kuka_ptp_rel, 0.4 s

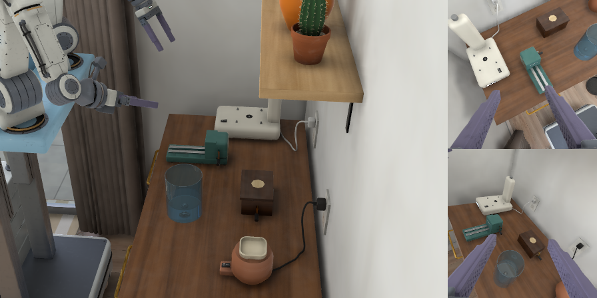R joints 40 4 144 79 64 22, 633 -189 1189, 63 62 -46, 76 -61 22, 80. L joints 32 -4 138 47 34 89, 624 274 1153, 50 -17 -85, -37 -93 -3, 69. Torso joints 805. Camera 922 -1484 1957, -4 82 -57, 100 6 2

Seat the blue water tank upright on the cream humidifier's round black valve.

R: PTP_REL {A1 17.97, A2 5.05, A3 -2.57, A4 -11.88, A5 5.67, A6 0.07}
L: PTP_REL {A1 -13.85, A2 8.88, A3 -1.99, A4 17.02, A5 -4.40, A6 -13.62}
L: GRIP(61.6)
